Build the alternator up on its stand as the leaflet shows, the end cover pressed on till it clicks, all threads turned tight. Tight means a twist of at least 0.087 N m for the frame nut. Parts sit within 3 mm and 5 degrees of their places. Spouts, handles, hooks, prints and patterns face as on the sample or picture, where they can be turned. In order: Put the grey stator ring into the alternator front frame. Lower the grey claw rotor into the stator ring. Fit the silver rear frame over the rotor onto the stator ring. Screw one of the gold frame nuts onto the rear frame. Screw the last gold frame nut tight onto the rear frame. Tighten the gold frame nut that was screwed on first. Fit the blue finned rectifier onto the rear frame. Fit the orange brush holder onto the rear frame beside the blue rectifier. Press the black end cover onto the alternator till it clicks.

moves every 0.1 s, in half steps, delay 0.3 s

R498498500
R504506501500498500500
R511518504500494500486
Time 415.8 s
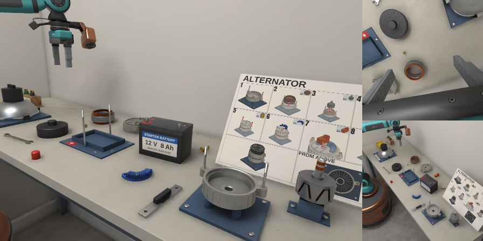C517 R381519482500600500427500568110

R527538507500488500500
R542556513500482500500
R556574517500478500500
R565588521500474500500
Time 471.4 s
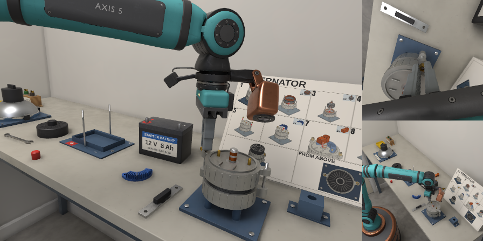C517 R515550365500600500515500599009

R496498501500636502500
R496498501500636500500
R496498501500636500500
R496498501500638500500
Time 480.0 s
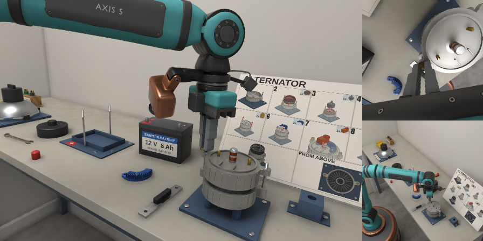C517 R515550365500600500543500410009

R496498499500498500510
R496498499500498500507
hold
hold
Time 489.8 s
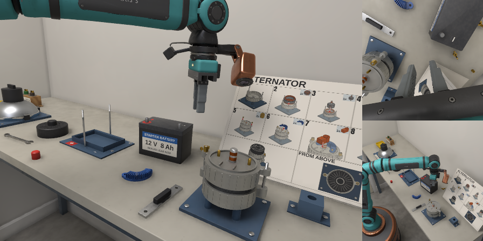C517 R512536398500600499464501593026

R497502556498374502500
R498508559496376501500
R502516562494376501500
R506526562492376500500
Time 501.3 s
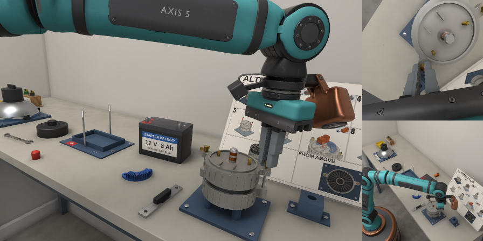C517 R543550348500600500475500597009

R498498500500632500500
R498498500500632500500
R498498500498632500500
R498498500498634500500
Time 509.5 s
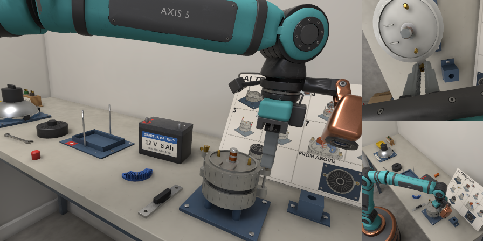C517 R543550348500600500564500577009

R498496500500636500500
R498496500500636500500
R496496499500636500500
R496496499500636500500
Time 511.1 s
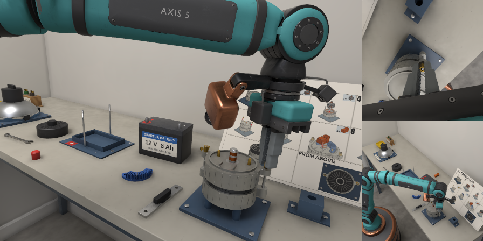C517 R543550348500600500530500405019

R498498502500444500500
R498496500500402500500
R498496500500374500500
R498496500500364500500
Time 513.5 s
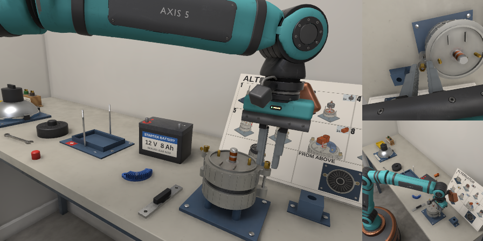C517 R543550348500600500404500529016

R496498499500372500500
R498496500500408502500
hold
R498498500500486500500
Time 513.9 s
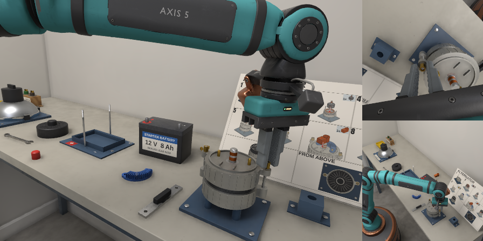C517 R543550348500600500414500449016

hold
hold
R498496502500500500484
R498496502
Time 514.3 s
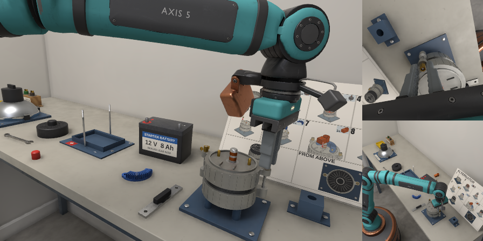C517 R543550348500600500433500426016

hold
hold
R498496500500508500500
R498496500500546500500
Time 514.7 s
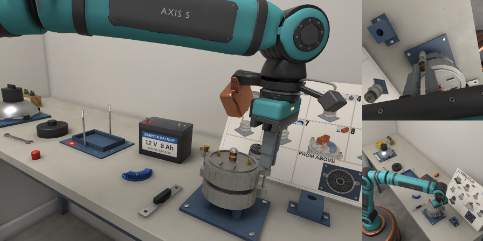C517 R543550348500600500433500426009

R498496500500590500500
R498496500500622500500
R498496502500634500500
R498496502500636498500
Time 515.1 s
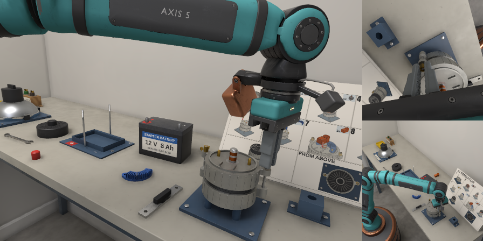C517 R543550348500600500418500443009

R498496502500638498500
R498496500500636498500
R498496500500636500500
R498496500500636500500
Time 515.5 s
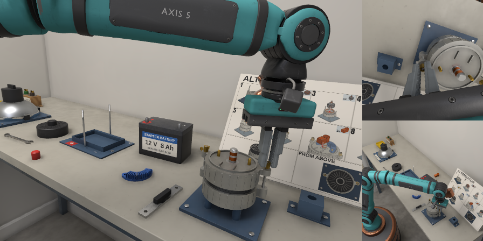C517 R543550348500600500402500521009

R498496500498638500500
R498496500498638500500
R498496500498636500500
R498496500498636500500
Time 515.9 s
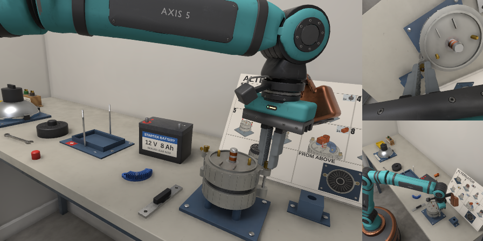C517 R543550348500600500450499587009

R498496500498636500500
R498496500498636500500
R498496500498636500500
R498496500500638500500
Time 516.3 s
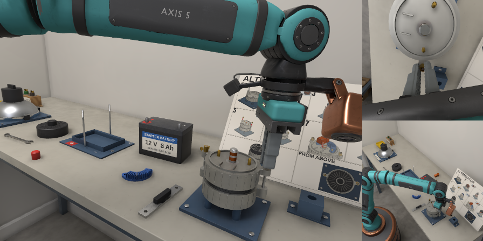C517 R543550348500600500530500595009

R498496500500638500500
R498496500498636500500
R498496500498636500500
R498496500498636500500
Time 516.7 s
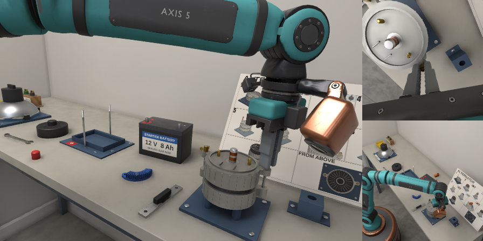C517 R543550348500600500591500542009

R498496500500638500500
R498496500500636500500
R498496500500636500500
R498496500500634500500
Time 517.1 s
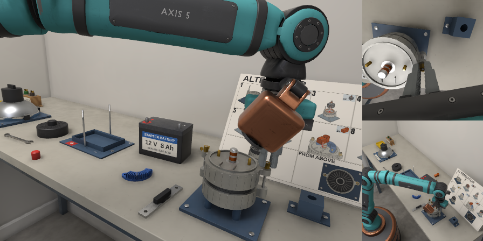C517 R543550348500600500592500461009

R498496500500600500500
R498496500500554500500
hold
R498496500500504498500
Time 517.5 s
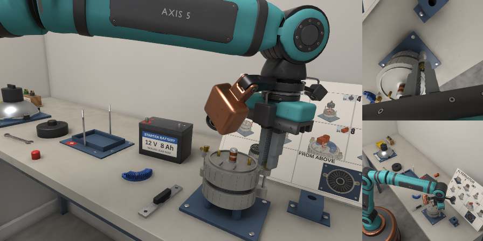C517 R543550348499600500538500408009

hold
hold
R498496500500500500510
R498496500500500500507
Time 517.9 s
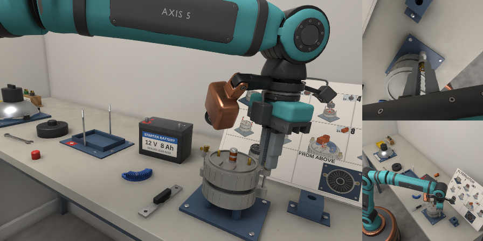C517 R543550348500600500530500405009

R496498501500496500500
R496498501500462500500
R496496501500418500500
R498496500500382500500
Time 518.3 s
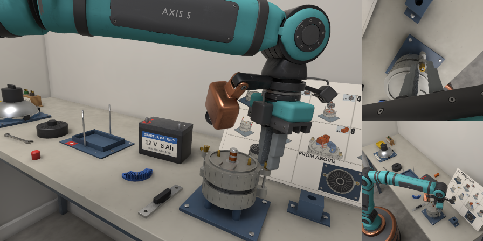C517 R543550348499600500531500405016

R498496500500366498500
R498498500500364498500
R496498499500364500500
R496498499500364500500
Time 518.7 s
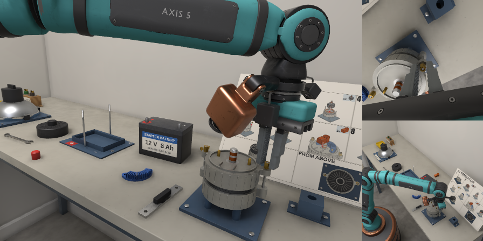C517 R543550348499600500579500438016

R498496500500362500500
R498496500500362498500
R498496502500364498500
R496498501500364498500
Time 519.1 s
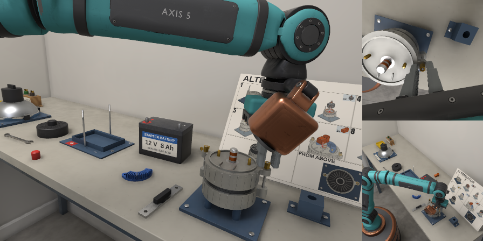C517 R543550348499600500599501517016

R496498501500364498500
R496496499500364500500
R498496500500364500500
R498496500500362500500
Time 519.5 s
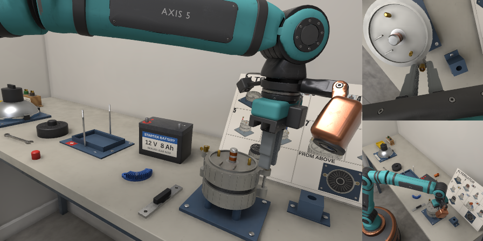C517 R543550348500600500554500584016

R498498500500362498500
R496496499500364498500
R496496499500364498500
R498496500500364500500
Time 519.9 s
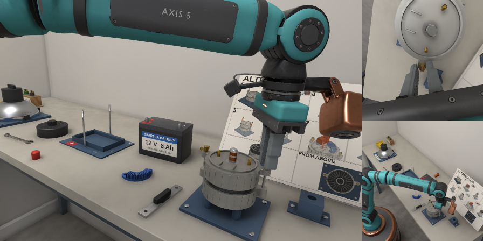C517 R543550348500600500474500597016

R498498500500364500500
R498498500500364500500
R496498499500362500500
R496496499500362500500
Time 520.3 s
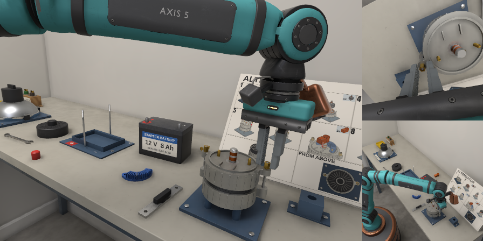C517 R543550348500600500411500546016

R498496500500364502500
R498496502500364502500
R498498502500392502500
R498498502500436500500
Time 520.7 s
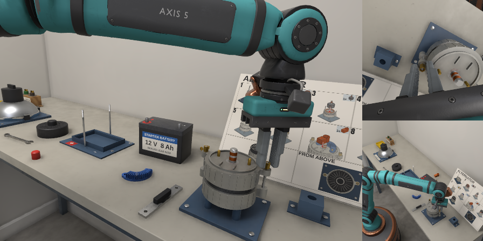C517 R543550348500600500406500466016

hold
R498496500
hold
hold
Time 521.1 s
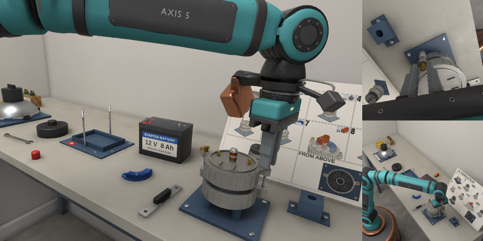C517 R543550348500600500433500426016

hold
R496498499500500500484
hold
hold
hold
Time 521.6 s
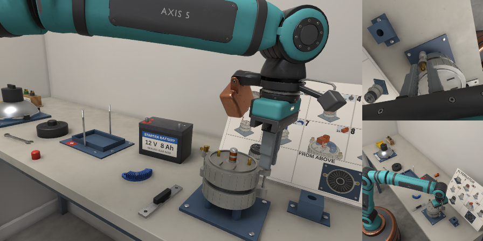C517 R543550348500600500433500426009

R498498500500512500500
R498498500500552500500
R498498500500594500500
R498498500500624500500
R498498500500634500500
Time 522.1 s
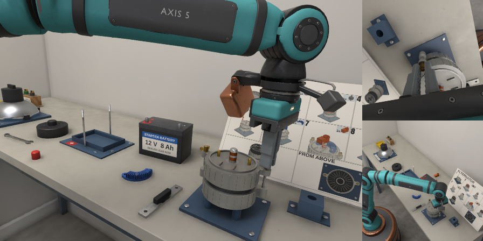C517 R543550348500600500426500432009

R498498502500636498500
R498498502500636498500
R498498500500636498500
R498498500500636498500
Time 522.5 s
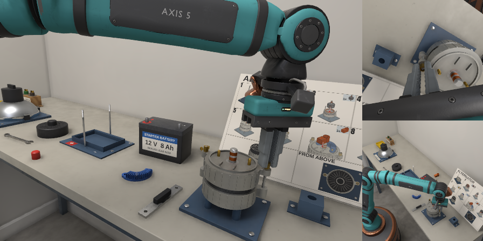C517 R543550348499600500400499503009

R498498500500636498500
R498498500498636500500
R498498500498636500500
R498498500498638500500
